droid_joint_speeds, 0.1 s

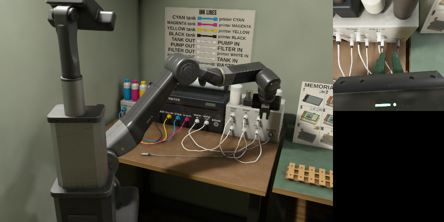R joints 64 55 35 23 69 -50, 409 -681 161, 48 -16 -86, -32 -95 0, 15. Torso joints 365. Camera -968 -224 737, 93 -1 -37, -1 -100 0

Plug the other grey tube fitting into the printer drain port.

[-0.02, -0.48, 0.84, 0.24, -0.10, -0.75, 0.86, 0.000]
